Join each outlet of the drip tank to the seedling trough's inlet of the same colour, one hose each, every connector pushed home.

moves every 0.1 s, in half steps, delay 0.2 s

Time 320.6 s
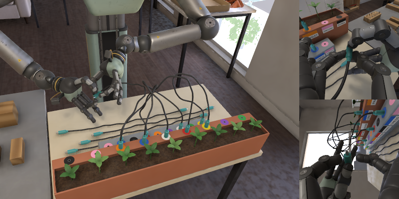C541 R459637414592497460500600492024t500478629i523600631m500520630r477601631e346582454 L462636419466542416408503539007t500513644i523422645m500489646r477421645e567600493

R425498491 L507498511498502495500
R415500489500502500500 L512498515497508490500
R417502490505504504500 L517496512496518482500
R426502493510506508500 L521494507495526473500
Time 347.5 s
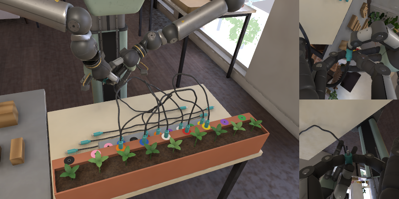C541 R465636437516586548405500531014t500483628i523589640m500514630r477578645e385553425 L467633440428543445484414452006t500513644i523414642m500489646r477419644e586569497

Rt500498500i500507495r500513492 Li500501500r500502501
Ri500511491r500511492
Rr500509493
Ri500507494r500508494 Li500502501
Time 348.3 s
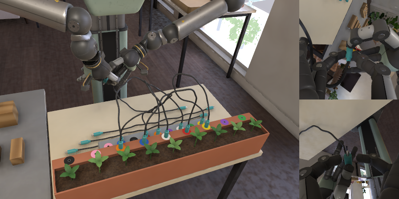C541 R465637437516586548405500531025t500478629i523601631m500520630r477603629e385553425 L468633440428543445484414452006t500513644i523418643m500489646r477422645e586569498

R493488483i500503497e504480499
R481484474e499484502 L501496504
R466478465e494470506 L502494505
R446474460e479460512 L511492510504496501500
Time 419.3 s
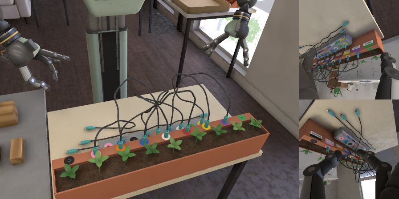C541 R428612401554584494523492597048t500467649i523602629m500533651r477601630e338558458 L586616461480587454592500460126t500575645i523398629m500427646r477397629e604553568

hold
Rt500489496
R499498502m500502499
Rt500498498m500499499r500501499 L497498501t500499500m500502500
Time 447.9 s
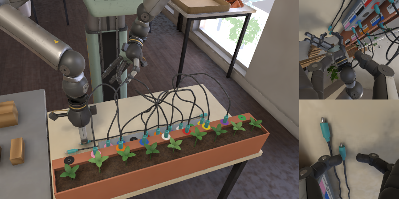C541 R447670396498600500465499594024t500479629i523603629m500520631r477603629e390564424 L484631434478552417573452451021t500520645i523397629m500482647r477398629e543524475

R506502496 L513490505491514495500e613586534
R504502495 L513490505492514493500e580558532
L516488510489522490500e580554545
L526484516484532486500e598552571
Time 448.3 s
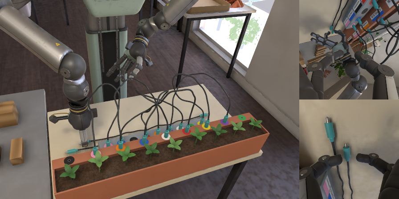C541 R449671394498600500465499594024t500479629i523603629m500520631r477603629e392565424 L487629436472550418566447446021t500520645i523397629m500482647r477398629e565538481

L543482522481538483500e607542599
L551482529479540480500e605526618
L556484533479542480500e592512630
L556484533479542480500e576500633
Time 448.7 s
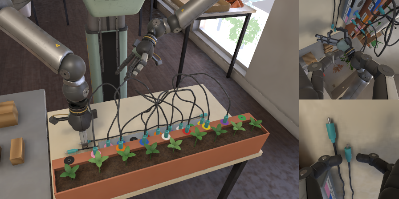C541 R448672393499600500465500594024t500479629i523603629m500520631r477603629e392565423 L492626439460545420547435440021t500520645i523397629m500482647r477398629e585547495

L556484533480542478500e556498630
L554484532482542479500e544500628
L554484532484540479500e527508616
L553486529483538481500e519512602
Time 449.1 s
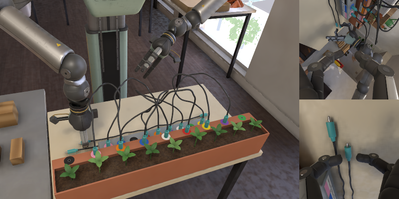C541 R449671394498600500465500594024t500479629i523603629m500520631r477603629e392565423 L506623447442542430513420442021t500520645i523397629m500482647r477398629e603549532

L543488523486532485500e509512571
L531490515491522488500e504508544
L514494507496512494500e501500515
L505498504497506497500e501500504
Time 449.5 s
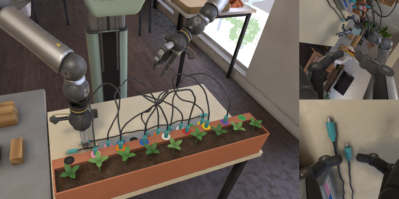C541 R449671394498600500465500594024t500479629i523603629m500520631r477603629e392565423 L515620453432542440490414450021t500520645i523397629m500482647r477398629e606552548

hold
hold
hold
hold
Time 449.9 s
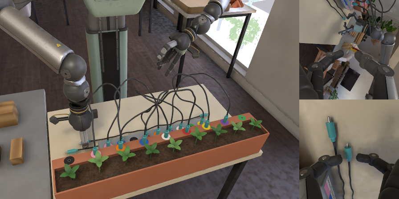C541 R449672393498600500465500594024t500479629i523603629m500520631r477603629e392565423 L517619453430543443485413453021t500520645i523397629m500482647r477398629e606552551

hold
R496500499 L496500499
hold
hold
hold
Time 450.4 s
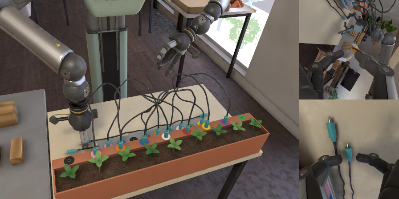C541 R448672393498600500465500594024t500479629i523603629m500520631r477603629e392565423 L517620453430543443485413453021t500520645i523397629m500482647r477398629e606552550

hold
R497500503
R497506503
R497510501500502500500
R497510501
R497510501
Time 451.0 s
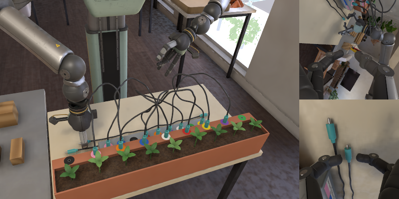C541 R448673393498600500465500594024t500479629i523603629m500520631r477603629e392566424 L517620453430543443485413453021t500520645i523397629m500482647r477398629e606552550

R497508501
R497508501
R497508501
R499510502
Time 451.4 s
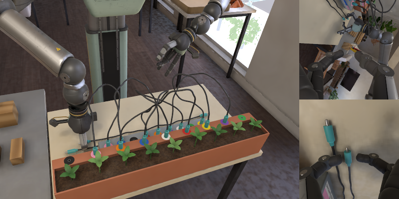C541 R448675393498600500466499594024t500479629i523603629m500520631r477603629e392567424 L517620453430543443485413453021t500520645i523397629m500482647r477398629e606552550

R499510502
R499508502
R499508502
R499498502
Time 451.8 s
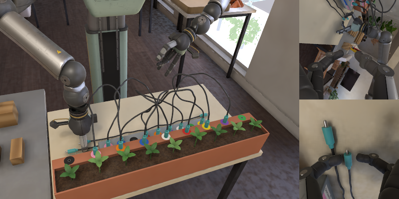C541 R448677393498600500466500594024t500479629i523603629m500520631r477603629e393568424 L517620453430543443485413453021t500520645i523397629m500482647r477398629e606552550

Rt500499501
hold
Rt500499501
hold
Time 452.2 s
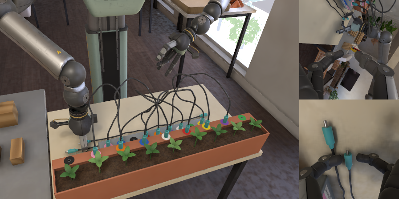C541 R448677393498600500466500594024t500479628i523603629m500520631r477603629e393568424 L517620453430543443485413453021t500520645i523397629m500482647r477398629e606552550

hold
Rt500502501m500497500
Rt500505501m500495500
Rt500505500m500495500
R497500503m500495500
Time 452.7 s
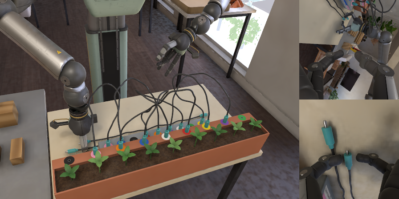C541 R448677393498600500466500594021t500480629i523603629m500518631r477603629e393568424 L517620453430543443485413453021t500520645i523397629m500482647r477398629e606552550

Rt500504500m500495500
Rt500503500m500495500
Rt500503500m500495500
Rt500499500m500497500
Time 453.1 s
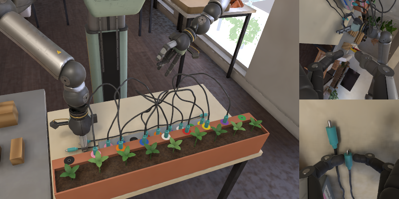C541 R448677393498600500466500594013t500483629i523603629m500513631r477603629e393568424 L517620453430543443485413453021t500520645i523397629m500482647r477398629e606552550

Rt500502498i500499501m500495497r500499501
Rt500506496i500496503m500490494r500494505
Rt500509495i500493506m500487492
R499500502t500508496i500493505r500494505
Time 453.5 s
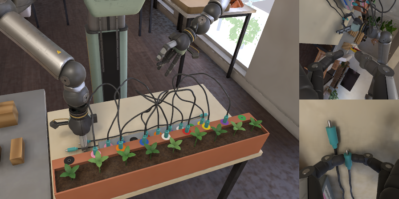C541 R448677393498600500466500594010t500483629i523602629m500511631r477602629e393568424 L517620453430543443485413453021t500520645i523397629m500482647r477398629e606552550

R499502502i500494505r500494505
Ri500494505r500494505
R499500502t500508497i500493505r500494505
Rr500494505
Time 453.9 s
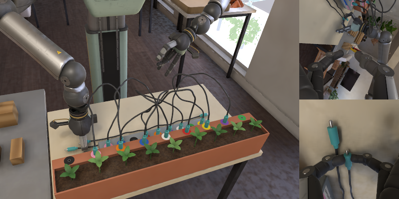C541 R448677393498600500466499594007t500485628i523596635m500510630r477597634e393568424 L517619453430543443485413453021t500520645i523397629m500482647r477398629e606552550

Ri500494504r500492505
Ri500493504r500493505
hold
hold
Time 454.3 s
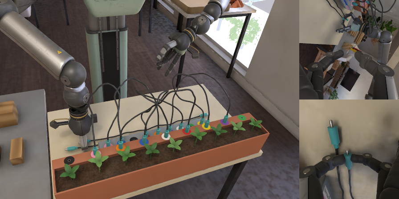C541 R448677394498600501466498594007t500485628i523594636m500510630r477595636e393568424 L517620453430543443485413453021t500520645i523397629m500482647r477398629e606552550

Rt500508496i500493504m500488493r500493505
Rt500511494m500483489r500495504 L497498501t500503500m500497500
R499498497t500517489m500475481r500496503 L495498502
R501492498t500518488i500493504m500473479r500495503 L490498503e499508496
R506484502i500493504 L486498504e503510499
